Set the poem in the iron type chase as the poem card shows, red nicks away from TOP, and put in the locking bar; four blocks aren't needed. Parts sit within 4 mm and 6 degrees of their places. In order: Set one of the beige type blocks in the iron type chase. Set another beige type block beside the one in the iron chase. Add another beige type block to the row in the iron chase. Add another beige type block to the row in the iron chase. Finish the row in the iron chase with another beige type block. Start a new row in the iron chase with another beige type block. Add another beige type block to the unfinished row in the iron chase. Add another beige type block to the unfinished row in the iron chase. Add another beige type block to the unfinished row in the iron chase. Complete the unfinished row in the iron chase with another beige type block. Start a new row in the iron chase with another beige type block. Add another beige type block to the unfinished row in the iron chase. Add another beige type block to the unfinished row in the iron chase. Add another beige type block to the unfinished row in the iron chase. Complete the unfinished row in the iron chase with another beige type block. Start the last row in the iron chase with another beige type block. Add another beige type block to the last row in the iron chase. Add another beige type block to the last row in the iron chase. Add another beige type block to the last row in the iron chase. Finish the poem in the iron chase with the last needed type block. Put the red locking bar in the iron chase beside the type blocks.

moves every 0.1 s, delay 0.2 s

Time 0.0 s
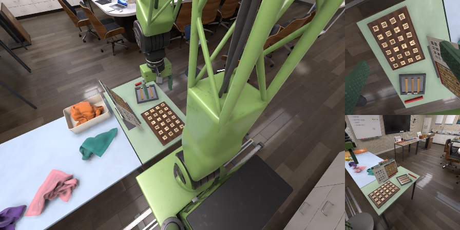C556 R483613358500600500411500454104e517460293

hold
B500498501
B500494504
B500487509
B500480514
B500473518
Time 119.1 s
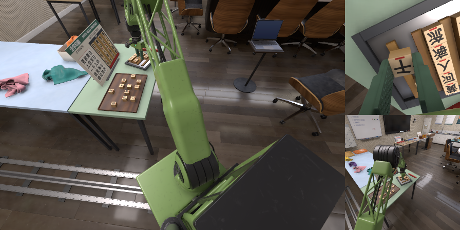C556 R440655496500600499414500551027e473522407

R504507515501493500500
R502503506
hold
hold
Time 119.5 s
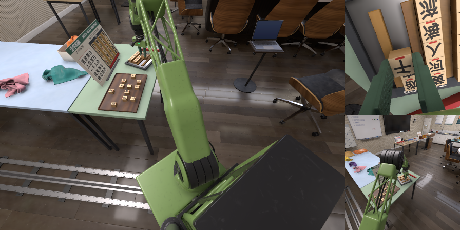C556 R441657501500600499410500543027e474528412

hold
R500504500
R500508500
R500512501
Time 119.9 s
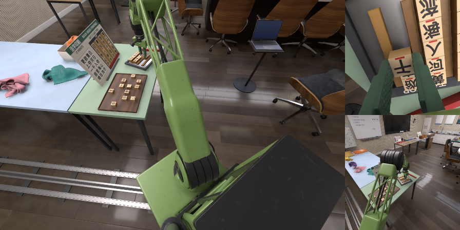C556 R441657501500600500410500543027e474528413

R500512500
R500511500
R500509500
R500507501
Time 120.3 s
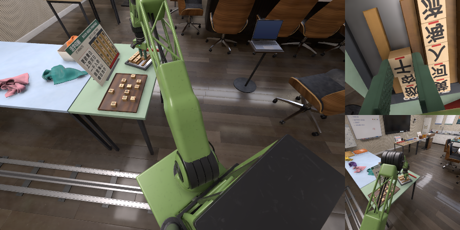C556 R441663501500600500410500543027e473530414

R500505501
R501503501
R501501501
hold
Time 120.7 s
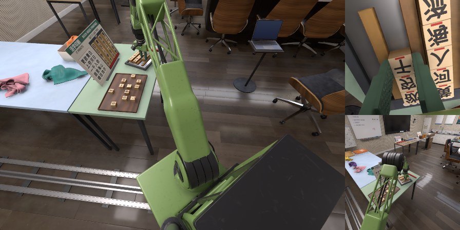C556 R442665501500600500410500543027e473532415

R500501501
hold
hold
R500500501501500500510
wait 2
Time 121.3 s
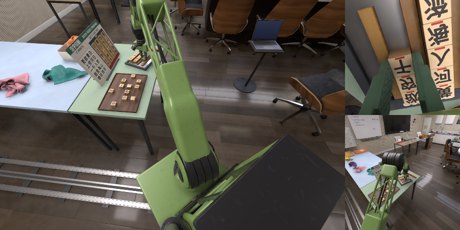C556 R442665502500600500410500543030e473532415

hold
R500494500
R500484500
R498476496500497500500
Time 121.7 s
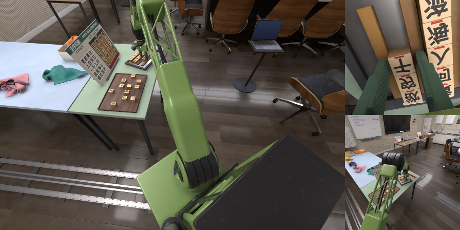C556 R442663502500600500410500543037e473531415

R495474490500492500500
R491480481499484500500
R486488470500477500500
R480495459500474500500
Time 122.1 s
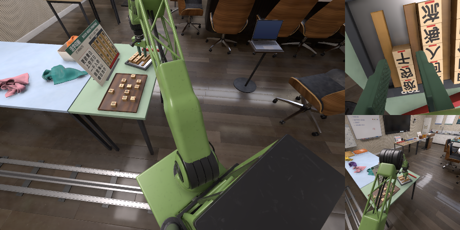C556 R439654498500600500405500532037e473524409

R476496451500473500500
R475497448500472499500
R475498447500472499500
R474499447499473500500
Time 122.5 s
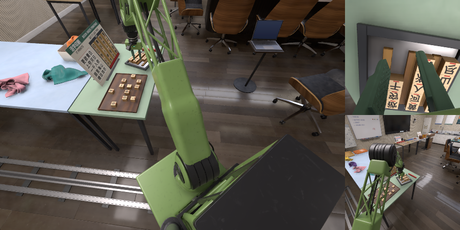C556 R429652475500600501401500487037e468515398

R475499448499473500500
R474500448499473500500
R474500447499473500500
R474502447499472500500
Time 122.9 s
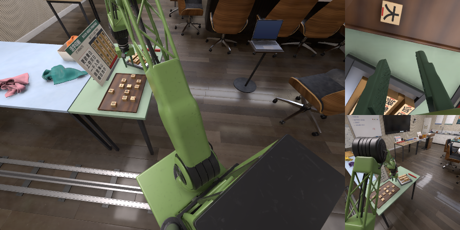C556 R419652456500600501411500453037e460507386

R475502447500472500500
R475503447500473500500
R475503447499473500500
R476504450499473500500
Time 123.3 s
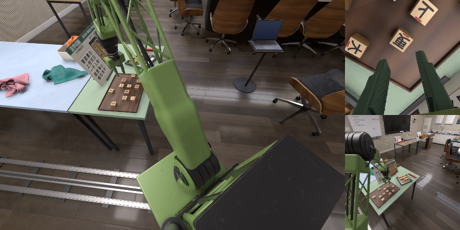C556 R408653433500600501438501422037e453502373

R478505455499472500500
R482505464500475500500
R488508476500481500500
R494508487499489500500
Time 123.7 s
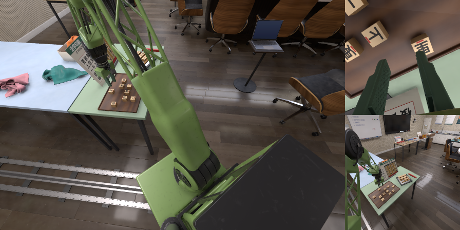C556 R398655413500600501476501403037e446499364

R498505495499495500500
hold
R500499500
hold
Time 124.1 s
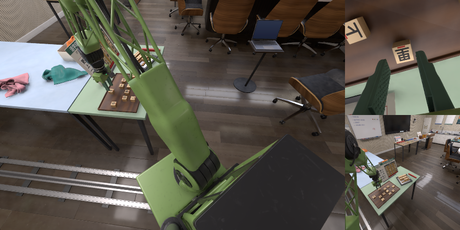C556 R397657411500600500483500401037e444500363

R500504500
R499513499
R499518499
R500517499
R500513500
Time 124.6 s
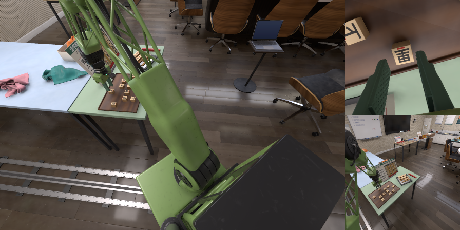C556 R397662410500600500483500401037e442502364

R500509500
R500505500
hold
hold
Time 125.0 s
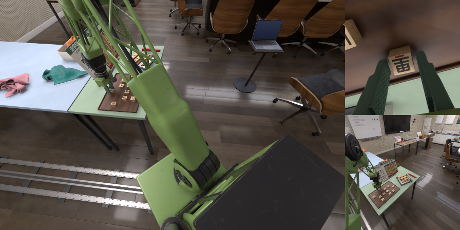C556 R397666410500600500483500401037e440505366

hold
R500500500500500500483
hold
hold
hold
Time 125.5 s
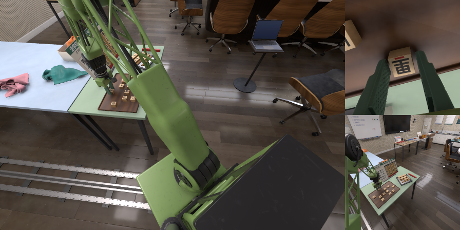C556 R397666410500600500483500401029e440505366

hold
hold
R500494500
R500484500500500500504
R502476504500504500500
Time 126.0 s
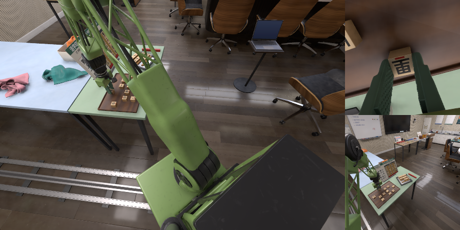C556 R397666410500600500483500401027e440504366

R505474510500509500500
R510479520500516500500
R516487532500525500500
R521494544500530500500
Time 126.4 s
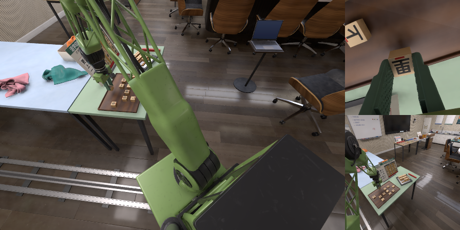C556 R398656413500600500474500403027e446499364

R524497551500531500500
R526497555500531500500
R527498556500532500500
R528499556501532500500
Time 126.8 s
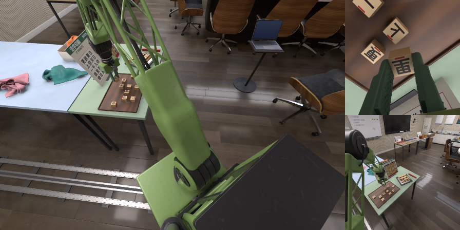C556 R407653432500600499436500423027e454502375

R528499556501531500500
R528500556501531500500
R527502556500531500500
R527502555500531499500
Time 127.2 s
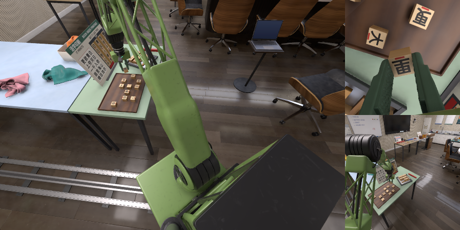C556 R419652456500600500408499461027e462508388

R527503556501531499500
R525504552501532500500
R523504547501532500500
R518507538501527500500
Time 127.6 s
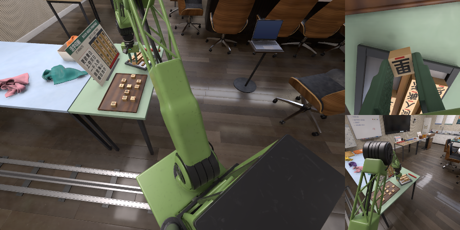C556 R432654482500600500401500513027e469517401

R512509526501520500500
R507508514500512500500
R502504506500505500500
R500500501
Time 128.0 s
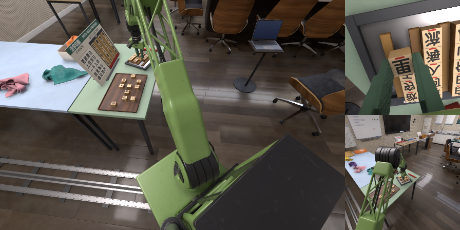C556 R438657494500600500409500543027e472524408

hold
hold
R500504500
R500508500
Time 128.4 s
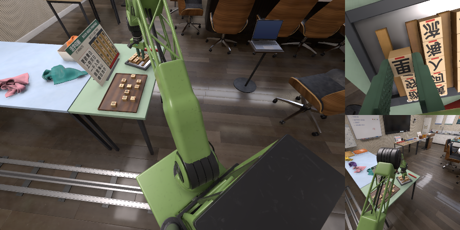C556 R438657495500600500410500543027e472524409

R500512500
R500513500
R500512501
R500509501
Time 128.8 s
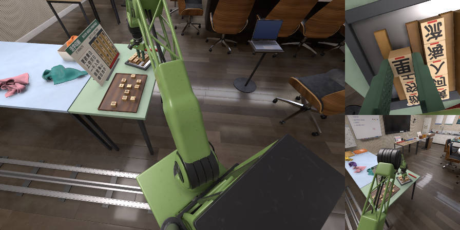C556 R438661495500600500410500543027e471526410

R500506501
R500504501
R501503501
R501501501
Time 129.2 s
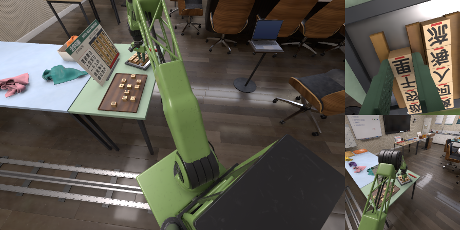C556 R438664495500600500410500543027e471528412

hold
hold
R500500500500500500510
hold
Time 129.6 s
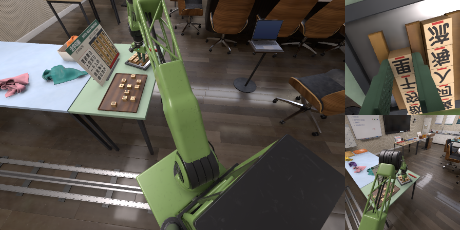C556 R439665495500600500410500543027e471528412

hold
hold
R500499500
R500489500
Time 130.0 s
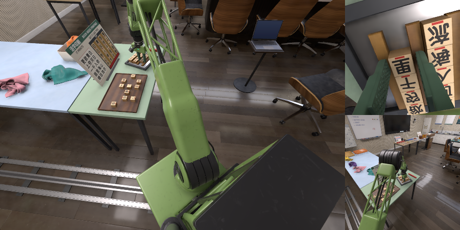C556 R439665495500600500410500543037e471528412

R500479499500501500500
R499474494501504500500
R498477486500507500500
R496484474500511500500
